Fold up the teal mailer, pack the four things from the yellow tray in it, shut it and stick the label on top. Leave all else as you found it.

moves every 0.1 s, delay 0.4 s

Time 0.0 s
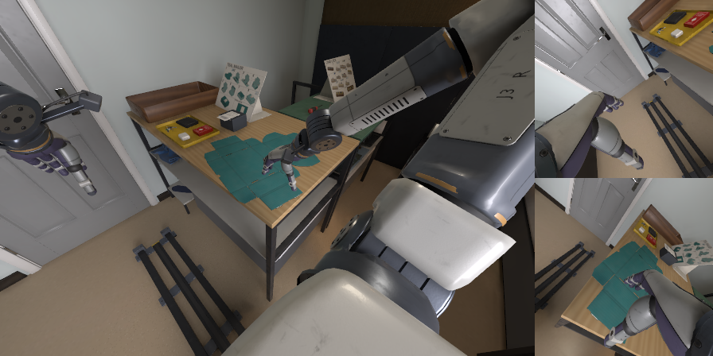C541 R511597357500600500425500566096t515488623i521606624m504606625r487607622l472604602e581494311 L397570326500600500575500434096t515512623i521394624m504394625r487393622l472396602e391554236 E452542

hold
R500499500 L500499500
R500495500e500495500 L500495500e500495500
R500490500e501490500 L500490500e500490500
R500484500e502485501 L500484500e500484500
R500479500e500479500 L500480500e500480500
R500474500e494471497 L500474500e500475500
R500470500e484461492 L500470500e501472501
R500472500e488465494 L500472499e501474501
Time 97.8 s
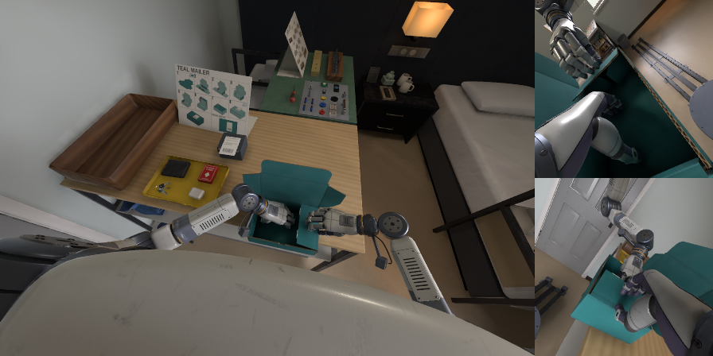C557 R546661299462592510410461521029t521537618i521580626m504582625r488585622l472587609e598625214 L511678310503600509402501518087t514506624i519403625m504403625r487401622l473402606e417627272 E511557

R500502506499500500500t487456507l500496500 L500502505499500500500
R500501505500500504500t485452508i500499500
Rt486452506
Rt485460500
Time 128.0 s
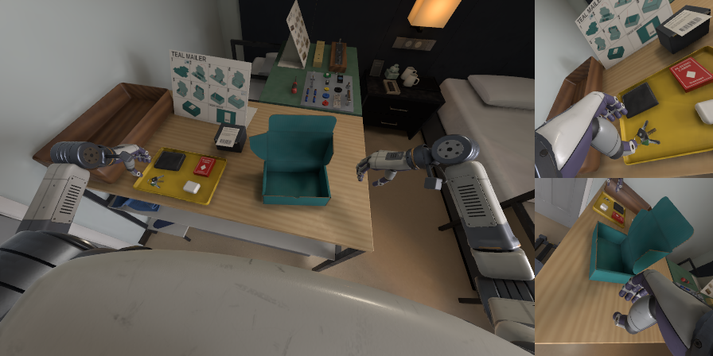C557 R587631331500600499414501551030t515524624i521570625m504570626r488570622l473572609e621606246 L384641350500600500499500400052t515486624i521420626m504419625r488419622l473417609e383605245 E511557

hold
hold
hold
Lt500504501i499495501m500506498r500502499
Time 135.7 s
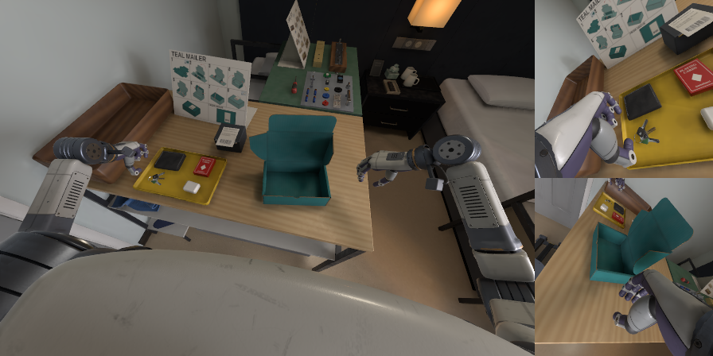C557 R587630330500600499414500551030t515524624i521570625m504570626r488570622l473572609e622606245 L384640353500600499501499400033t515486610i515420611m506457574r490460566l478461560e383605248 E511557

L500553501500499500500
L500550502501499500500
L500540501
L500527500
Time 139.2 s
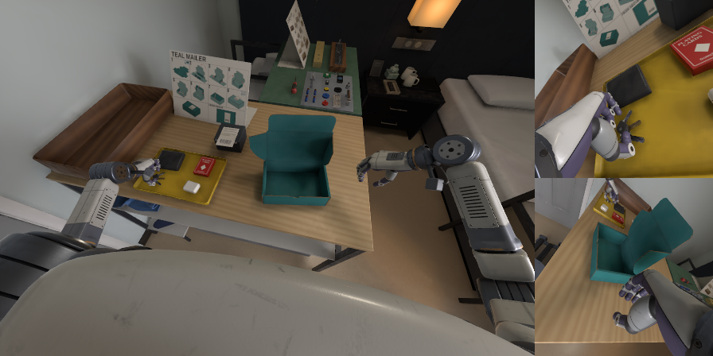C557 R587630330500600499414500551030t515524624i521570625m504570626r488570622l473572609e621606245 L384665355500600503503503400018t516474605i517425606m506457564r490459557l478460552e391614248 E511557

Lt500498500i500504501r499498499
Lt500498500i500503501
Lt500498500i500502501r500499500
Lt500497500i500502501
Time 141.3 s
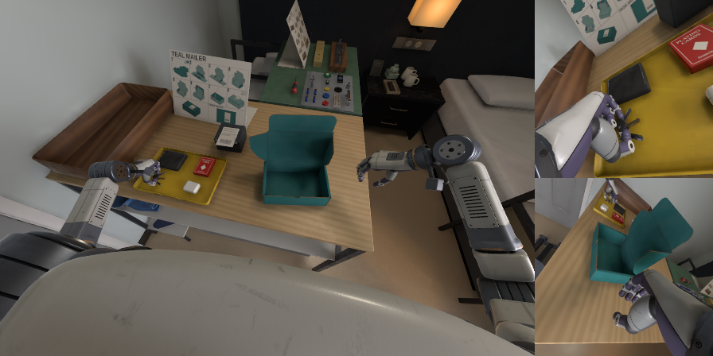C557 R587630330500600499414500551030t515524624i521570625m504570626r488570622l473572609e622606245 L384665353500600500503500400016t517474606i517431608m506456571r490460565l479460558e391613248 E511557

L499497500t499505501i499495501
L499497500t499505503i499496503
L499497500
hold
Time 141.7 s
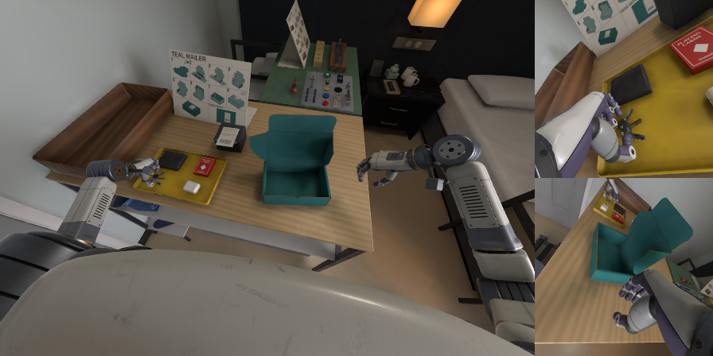C557 R587630330500600499414500551030t515524624i521570625m504570626r488570622l473572609e622606245 L384663353500600500503500400026t516481607i516424608m506457574r490460566l479461560e390613247 E511557

Lt500501500
hold
hold
L501506501t500499500i500501500
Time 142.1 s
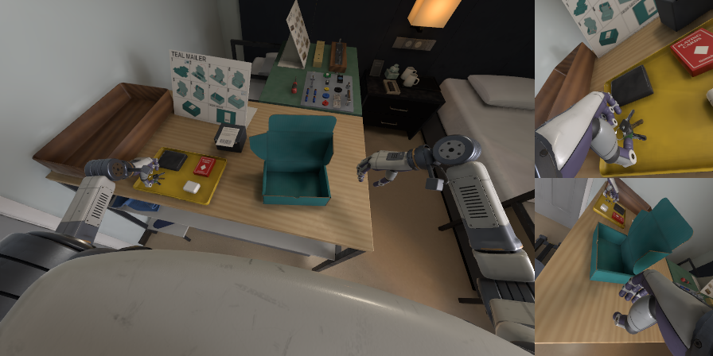C557 R587630330500600499414500551030t515524624i521570625m504570626r488570622l473572609e622606245 L383663353500600500503500400032t515486610i515420611m506457574r490460566l479461560e390612247 E511557

L502512501t500494500i501506499m500500498r500500498l500500498
L502515501t500498500i500502499m500499500r500500499l500500499
L501513500t500493499i501506498m500500498r500500498l500500498
Lt501490498i502509497m500500497r500500497l501500497
Lt501489498i501510497
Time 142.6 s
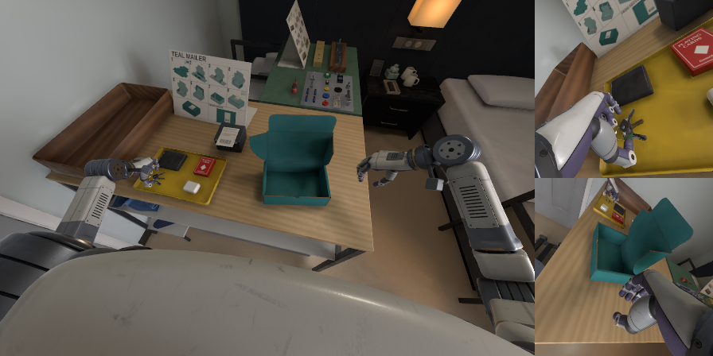C557 R587630330500600499414500551030t515524624i521570625m504570626r488570622l473572609e622606245 L384665353500600500503500400029t515484609i516423610m506457573r490460565l479461559e391613248 E511557

Lt501505500i500495499m500500502r500500502l500500502
L499505500t500510500i498490499r500500502
Lt500513500i499488499
Lt500511500i499496500r500500502
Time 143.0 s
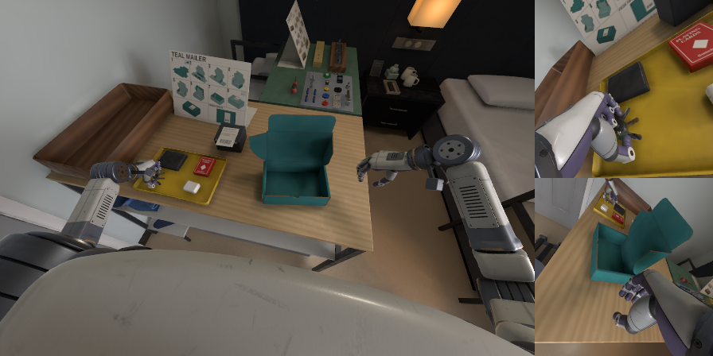C557 R587630330500600499414500551030t515524624i521570625m504570626r488570622l473572609e621606245 L384667354500600500503500400018t515476607i517430608m506456571r490460562l479461556e391614249 E511557

Lt501509500
Lt501507500i500502501
hold
L500505499
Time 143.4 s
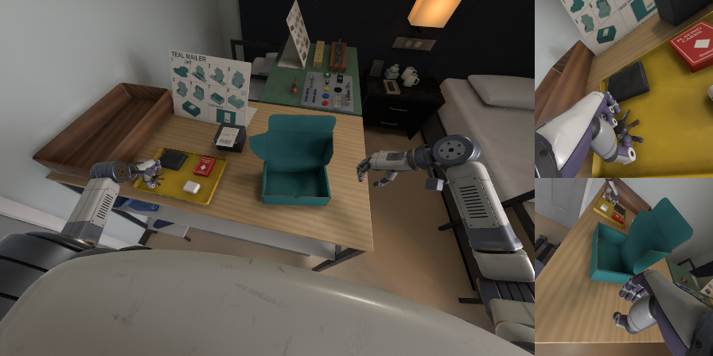C557 R587630330500600499414500551030t515524624i521570625m504570626r488570622l473572609e621606245 L384667354500600500503500400031t515484607i516419607m506456574r490460565l478461559e391614249 E511557

L500501498t501503499
L500494498t501505502i499498504
L499493498t502505502
L498494498t500502502
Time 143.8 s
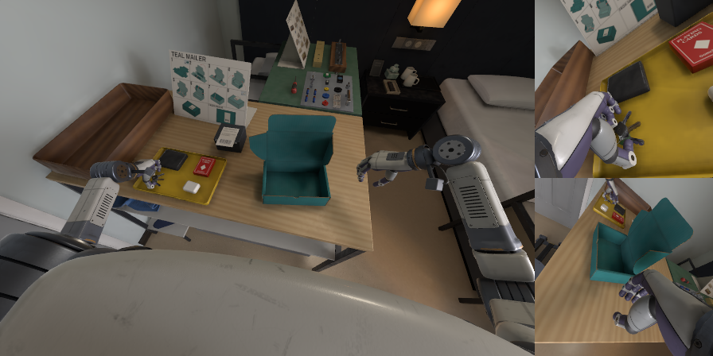C557 R587630330500600499414500551030t515524624i521570625m504570626r488570622l473572609e621606245 L384666354500600500503500400033t515487608i516421608m506456574r490460566l478461559e391614249 E511557

L498498497t499497501
L499499497
L499505498t499496500
L499512499
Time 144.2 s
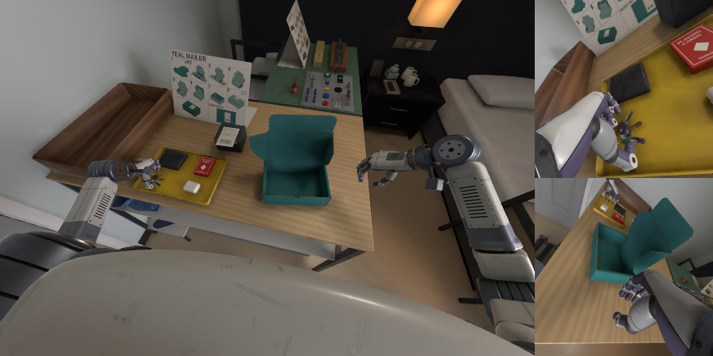C557 R587630330500600499414500551030t515524624i521570625m504570626r488570622l473572609e622606245 L384665353500600500503500400039t517492610i515419612m506456574r490460566l478461559e391613247 E511557

L500513500
L500507500
Li500499500
hold
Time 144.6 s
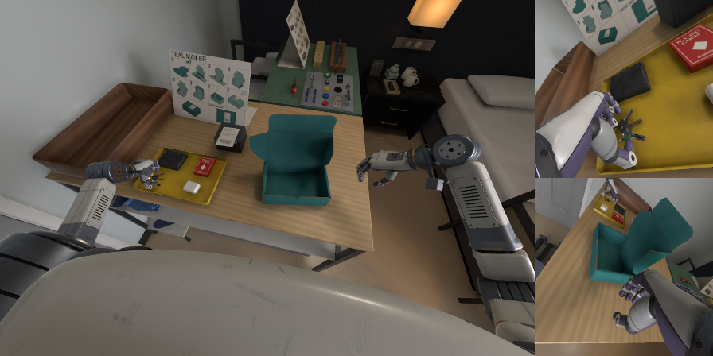C557 R587630330500600499414500551030t515524624i521570625m504570626r488570622l473572609e622606245 L383666352500600500503500400034t515487610i515419611m506456574r490460566l478461559e391613247 E511557

Lt500501501
Lt501496497i501505497
hold
Lt501495497
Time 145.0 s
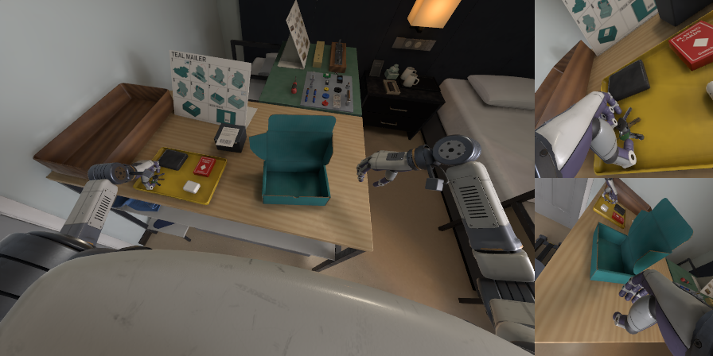C557 R587630330500600499414500551030t515524624i521570625m504570626r488570622l473572609e622606245 L383666353500600501503501400034t515487609i515420610m506456574r490460566l478461559e391613247 E511557

Lt500500501i500499500
Lt500498500i500502500m500500499r500500499l501500499
Lt500496500i501505500m500500497r500500497l501500497
Lt500495500
Lt500493498i501507498m500500497r500500497
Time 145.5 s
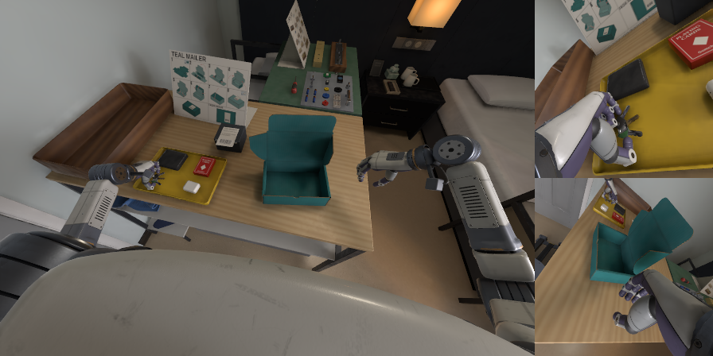C557 R587630330500600499414500551030t515524624i521570625m504570626r488570622l473572609e622606245 L383667352500600500503500400029t516483607i516423607m506456574r490460566l478461559e391613247 E511557

Lt501493498i501506498m500500497r500500497l501500497
Lm500500497r500500497
Lt501494499m500500497r500500497
Lm500500497r500500497l500500498
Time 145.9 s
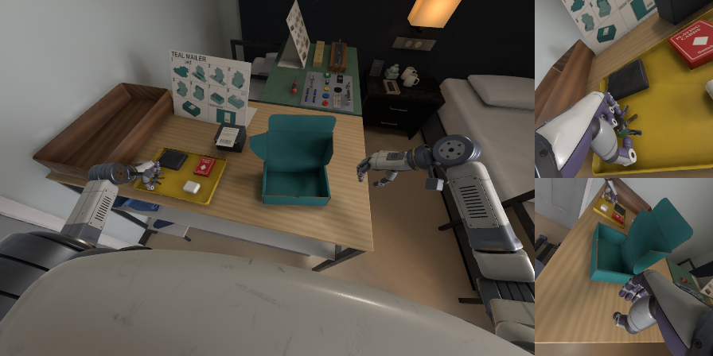C557 R587630330500600499414500551030t515524624i521570625m504570626r488570622l473572609e622606245 L383667352500600500503500400027t516482607i517425608m506456571r490460564l479461557e391614247 E511557

L500499500
L500495500m500500497r500499497l500499498
L500492500
L500489500
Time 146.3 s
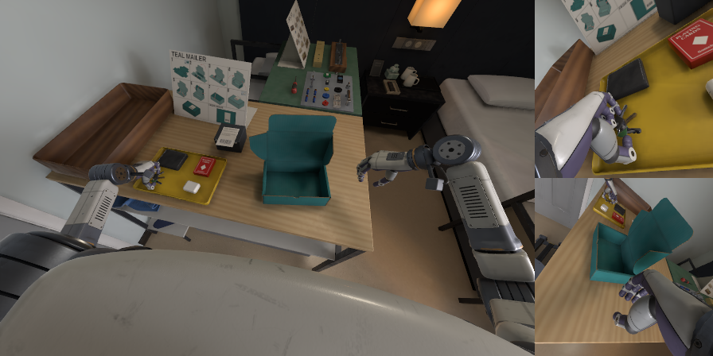C557 R587630330500600499414500551030t515524624i521570625m504570626r488570622l473572609e622606245 L383667352500600500503500400026t516481607i517425607m506456568r490461560l479461554e391614247 E511557

L500484500m500499498r499499499l500499499
L500479500
L500482500
L500491500r500498499l500499499
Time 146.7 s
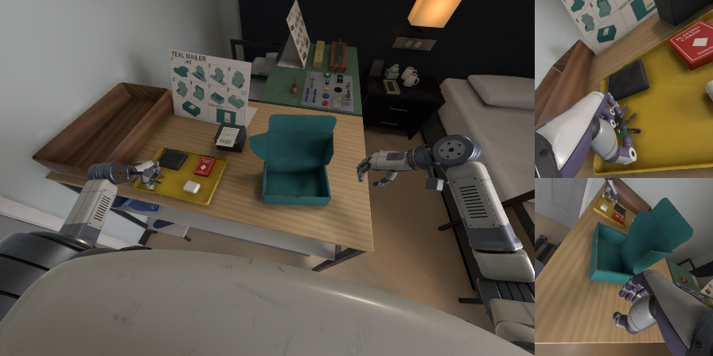C557 R587630330500600499414501551030t515524624i521570625m504570626r488570622l473572609e622606245 L383665352500600500503500400026t516482607i517425607m506456565r491460557l479460552e391613246 E511557

hold
hold
hold
L507480499500504500500
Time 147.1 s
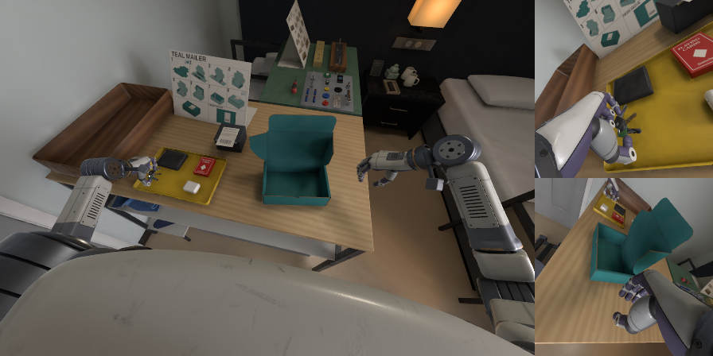C557 R587630330500600499414500551030t515524624i521570625m504570626r488570622l473572609e622606245 L383659352500600500503500400027t516482607i517425607m506455563r490459557l479459551e389611246 E511557

L516463497500509500500
L532461494500515500500
L547477491499518500500
L557489489499520500500
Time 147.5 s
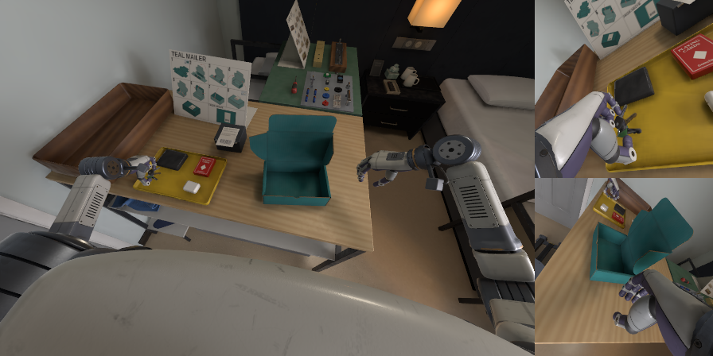C557 R587630330500600499414501551030t515524624i521570625m504570626r488570622l473572609e622606245 L385655352500600500500500400027t516482607i517425607m506455563r490457556l478458551e388611246 E511557

L560491490500521500500
L559492489500521499500
L559492490500521499500e502502508
L560492489500521499500
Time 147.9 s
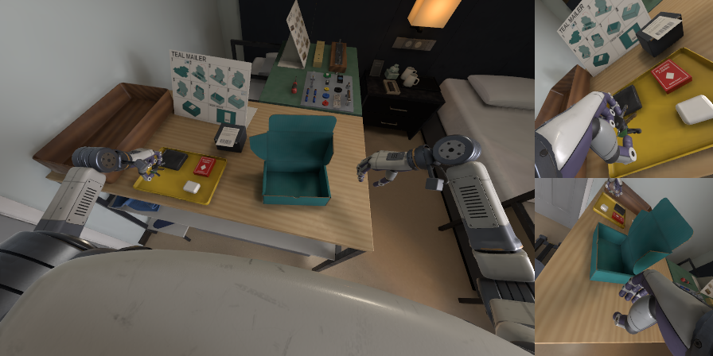C557 R587630330500600499414500551030t515524624i521570625m504570626r488570622l473572609e622606245 L399646350499600500480500402027t516482607i517425607m506455563r490457556l478458551e385607246 E511557

L560491490500520500500
L559491489500520500500
L559491490500520499500
L559492489499521499500
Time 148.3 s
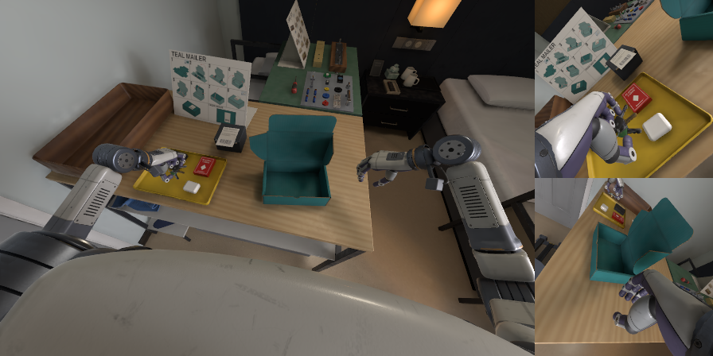C557 R587630330500600499414501551030t515524624i521570625m504570626r488570622l473572609e622606245 L422644346500600500454500411027t516482607i517425607m506455563r490457556l478458551e385607248 E511557

L560492489499521499500
L559492489500521500500e518512531
L559491490500520499500
L560491490500520499500
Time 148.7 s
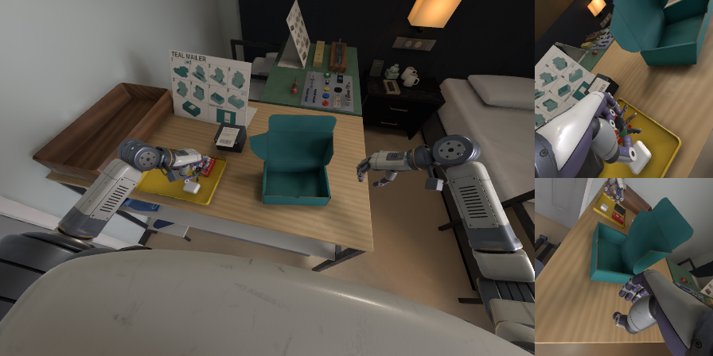C557 R587630330500600499414501551031t515524624i521570625m504570626r488570622l473572609e622606245 L447640341499600500430499428027t516482607i517425607m506455563r490457556l478458551e387608256 E511557

L560492492500520499500
L560493496500521500500
L560494501500521500500
L559495508500521500500e548509542
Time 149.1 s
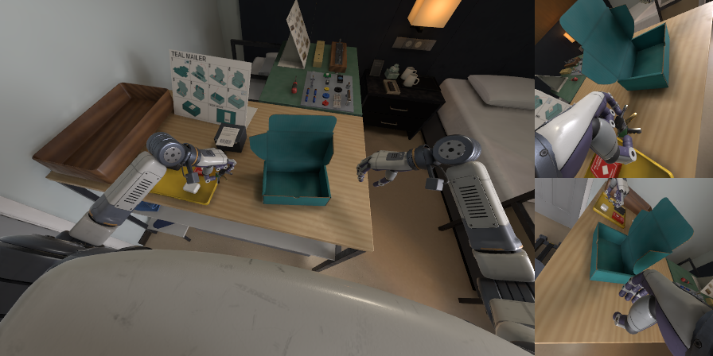C557 R587630330500600499414501551031t515524624i521570625m504570626r488570622l473572609e622606245 L466637338500600500416500446027t516482607i517425607m506455563r490457556l478458551e394612268 E511557

L560497513500520499500
L559498516500519499500
L558501515500517499500
L551513514500511500500
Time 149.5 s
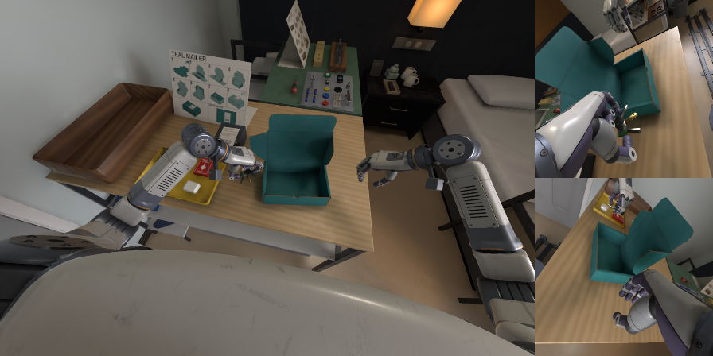C557 R587630330500600499414501551031t515524624i521570625m504570626r488570622l473572609e622606245 L492635339499600500403499475027t516482607i517425607m506455563r490457556l478458551e409616284 E511557

L541528511
L525545507
L511554503
L501558500
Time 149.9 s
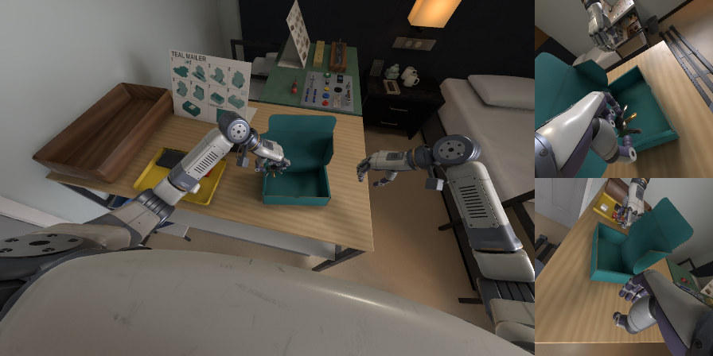C557 R587630330500600499414501551031t515524624i521570625m504570626r488570622l473572609e622606245 L512637345499600500400499494027t516482607i517425607m506455563r490457556l478458551e427616298 E511557

L498552500
L498539500
L499526500
L500515500
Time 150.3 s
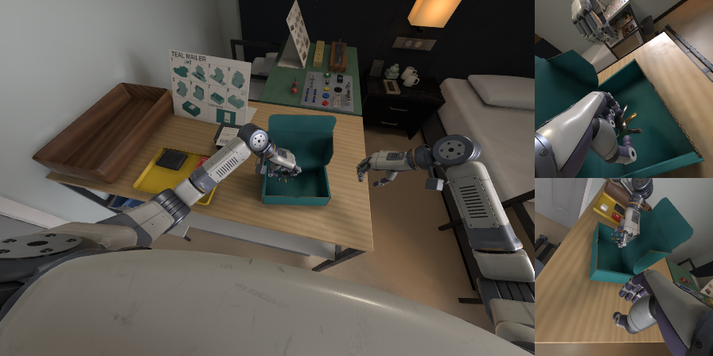C557 R587630330500600499414501551031t515524624i521570625m504570626r488570622l473572609e622606245 L517657346499600499400499494027t516482607i517425607m506455563r490457556l478458551e434620295 E511557

L500509499
hold
hold
L500500500
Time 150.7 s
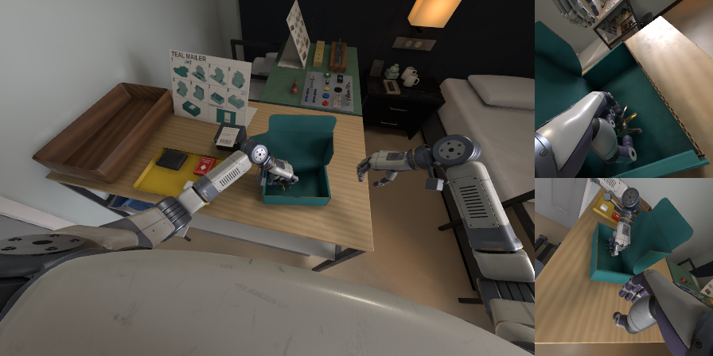C557 R587630330500600499414500551031t515524624i521570625m504570626r488570622l473572609e622606245 L517666346499600500400499494027t516482607i517425607m506455563r490457556l478458551e434622292 E511557

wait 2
Lt500497499i500503500
Lt501500500i500501500
Lt499502501i500498500
Lt499505503i499496503
Lt497507506i499493507m500501503r500501502l500501501
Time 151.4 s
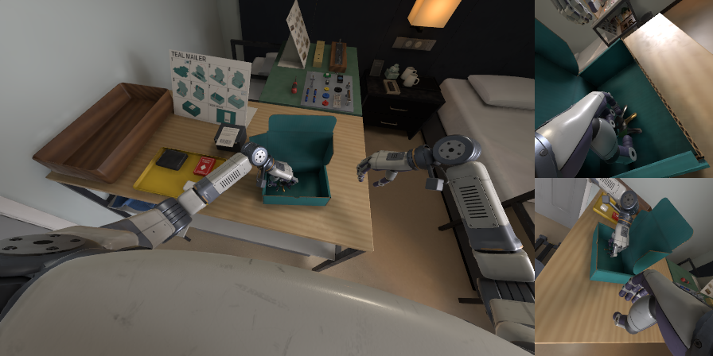C557 R587630330500600499414500551031t515524624i521570625m504570626r488570622l473572609e622606245 L517667346499600500400499493027t516482607i517424607m506455563r490457556l478458551e434622292 E511557

Li499495506m500500506r500503503l500502505
Lt497505504i499495504m500500506r500502506l500501504
Lt498504502i499495502m500500506r500501504l501502504
L499500501m500501505r500500503l501501504
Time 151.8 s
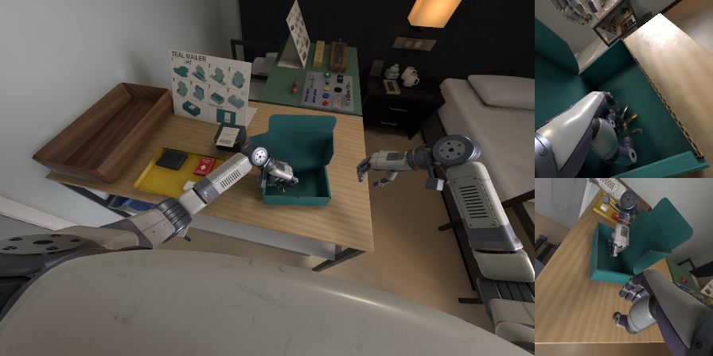C557 R587630330500600499414500551031t515524624i521570625m504570626r488570622l473572609e622606245 L517666346500600500400500493033t515486611i516421611m506456564r490458557l478459551e434622292 E511557

L499491501t499504501i499495501m500501504r500500502l501501504
L499474501t500504501i499496501m500500503r500500502
L500455500t502500499i500500499r500500502
L500443500i501502499r500500502l500500501
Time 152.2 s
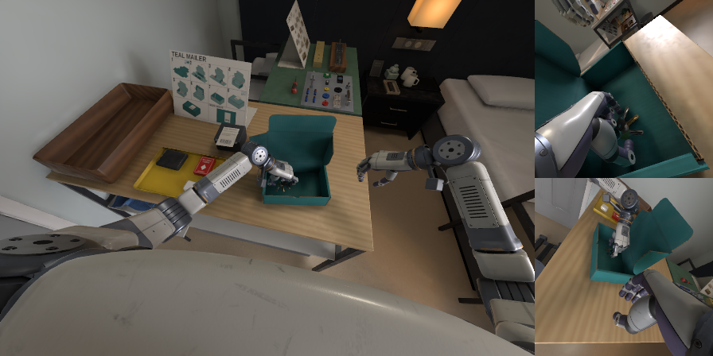C557 R587630330500600499414500551031t515524624i521570625m504570626r488570622l473572609e622606245 L517665346499600500400499494037t513489613i515417614m506456572r490460562l479461557e434622292 E511557

L500440500t501498499r500500502
L500450500r500500502
L500468500i500501500
L500487500e503498503
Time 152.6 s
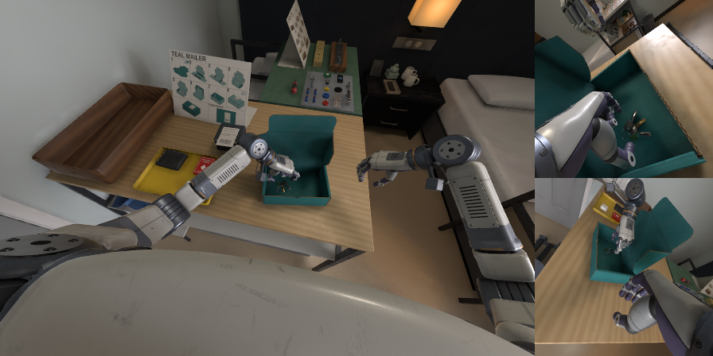C557 R587630330500600499414500551031t515524624i521570625m504570626r488570622l473572609e622606245 L517649346500600500400500493039t515490613i515417613m506456574r490460565l479461559e433619296 E511557

hold
hold
hold
L479499494t501502503i500498503
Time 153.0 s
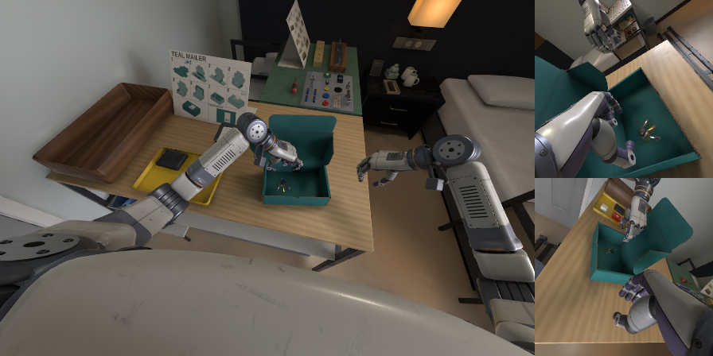C557 R587630330500600499414500551031t515524624i521570625m504570626r488570622l473572609e622606245 L517638346500600500400500493037t515489613i515417613m506456574r490460566l479461559e433616300 E511557

L457497488t501503505i500496506
L440496484t500503506
L439496483500499499500i500497506
L440496485500495500500t500502504i500498504
L442496488499490500500t500503504i500498505e452493467
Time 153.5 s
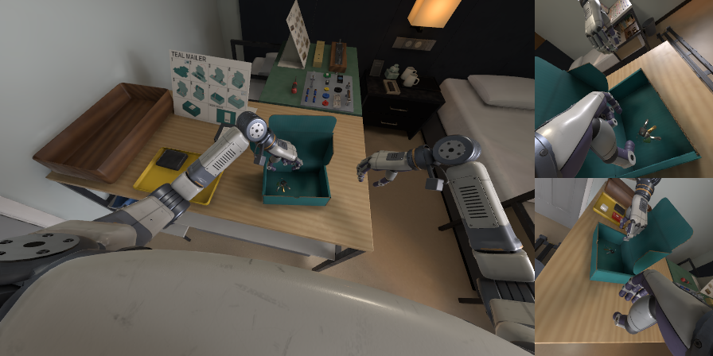C557 R587631330500600499414500551031t515524624i521570625m504570626r488570622l473572609e621606245 L513637345499600500400499493039t515490614i515416615m506456574r490460566l479461559e427617297 E511557

L442496497499485500500t501504505i500497504
L442496507499481500500t500504503i500496502
L443496517500480501500t502504502i500497501
L445496524500479501500t502505500i500497500
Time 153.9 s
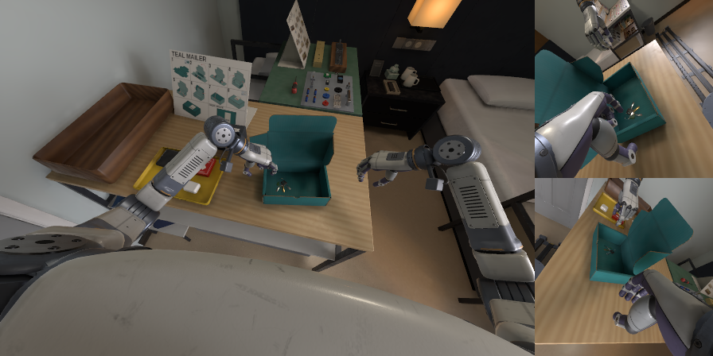C557 R587630330500600499414500551031t515524624i521570625m504570626r488570622l473572609e622606245 L488635338500600500401500487045t515494621i515411623m506456574r490460566l479461559e408615286 E511557

L446496527500479500500t499504500e479488485
L446496528500479500500t498504500i500496500e483489487
L446495528500480500500t498503500i500497500e485489489
L446495528500480501500t499504500i500496500e487489492
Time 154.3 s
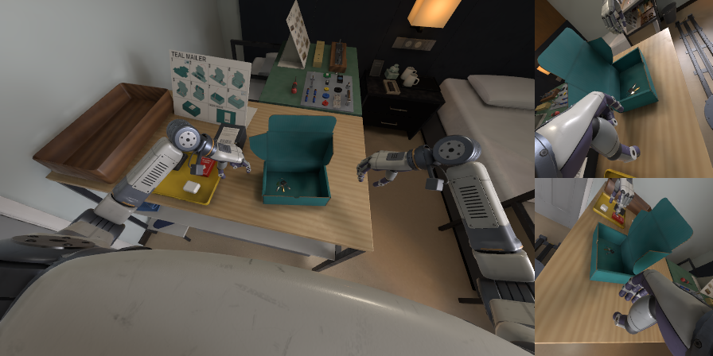C557 R587630330500600499414500551031t515524624i521570625m504570626r488570622l473572609e622606245 L466634343500600500407500463053t517499624i515407625m506456574r490460566l479461559e394609276 E511557

L446495528500480501500t500503500
L446496527500479501500t500504500i500496500
L446496528500479500500
L446496528500479500500t500503500i500497500
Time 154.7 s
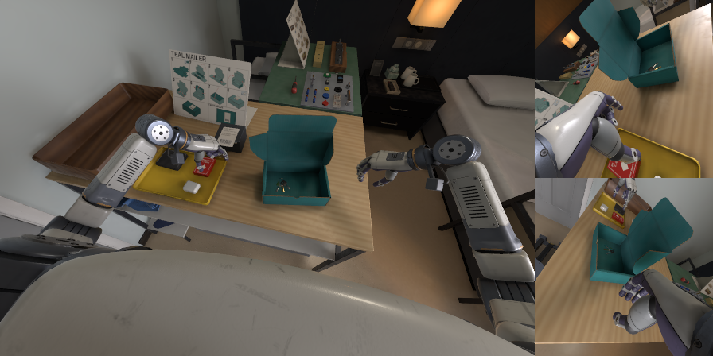C557 R587630330500600499414500551031t515524624i521570625m504570626r488570622l473572609e622606245 L446632353500600500420500440059t515504624i515402625m506456574r490460566l479461559e388605272 E511557

L446495528500480501500
L446495527500480501500t500503499i500497499
L446495527501480501500
L448496526501480500500t500503499i500496499
